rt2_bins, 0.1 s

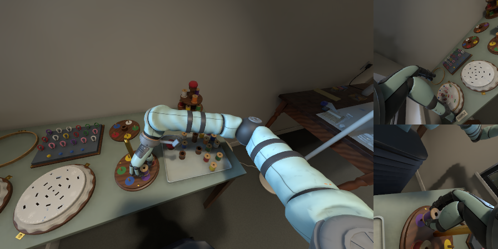R 435 12 79, -1 -1 -100, -50 87 0, 19, tips 13 22 104, 20 52 105, 5 55 105. L 349 440 339, -1 0 -100, -100 0 1, 81, tips 13 10 103, 18 -89 104, 3 -90 105. Base. Head -20 31. Camera 212 -28 519, 64 -29 -71, -33 -94 9

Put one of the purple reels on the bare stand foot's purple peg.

0 128 129 128 128 128 128 240 128 128 128 128 128 128 128 128 128 128 128 128 128 128 128 0 128 128 128 128 128 128 128 128 128 128 128 128 128 128
